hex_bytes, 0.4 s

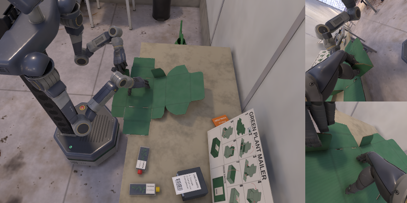R -78 1104 826, 1 100 5, 80 -4 60, 96, tips 15 -12 123, 21 106 124, 4 107 125, -13 107 122, -28 104 102. L -173 1067 940, 29 94 -20, 9 18 98, 0, tips 15 -41 124, 24 -53 126, 6 -54 125, -10 -43 56, -22 -42 51. Base. Camera 1119, 1 83 55, 100 -1 0

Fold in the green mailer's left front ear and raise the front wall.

8068027FF80080080014D8008008008008008008008008008008008008008008006387F97E27FCA26798FFF800800800800800800800800800800800800800800800800800800
